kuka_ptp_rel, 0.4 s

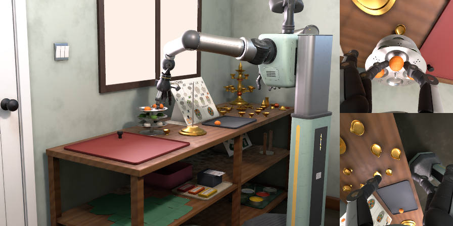R joints 127 59 -132 107 -76 15 -47, 489 -385 202, -1 0 -100, -100 0 1, 69, tips 0 -44 145, 23 102 129, 0 43 146, -23 100 131. L joints 120 70 -129 100 -71 -1 55, 526 487 164, 18 9 -98, -45 89 -1, 30, tips 0 25 145, 23 -87 140, 0 -23 146, -23 -94 136. Torso joints 731. Base. Camera -1314 1949 532, 76 -63 -17, -64 -77 0

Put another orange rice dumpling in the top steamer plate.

R: GRIP(69.0)
L: PTP_REL {A1 -0.12, A2 0.24, A3 -0.02, A4 0.20, A5 0.10, A6 -0.20, A7 -0.03}
L: GRIP(15.5)
L: SET_thumb({thumb_x 0.0, thumb_y 2.6, thumb_z 0.6})
L: SET_middle({middle_x 0.0, middle_y -4.5, middle_z 1.0})
